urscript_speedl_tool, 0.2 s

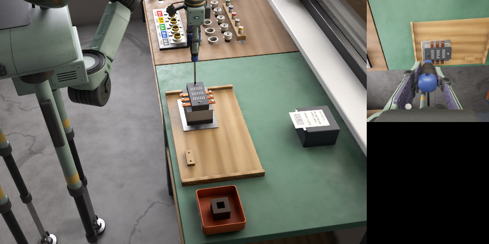R 25 741 1141, 0 100 0, 8 0 -100, 31. Base. Camera 1012, -1 69 72, 100 1 0

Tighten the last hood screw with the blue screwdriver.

speedl(in_tool([0.000, 0.000, -0.021, 0.00, 0.01, -0.04]), a=5)
rq_move(209)
set_base([0.000, 0.000, 0.00])
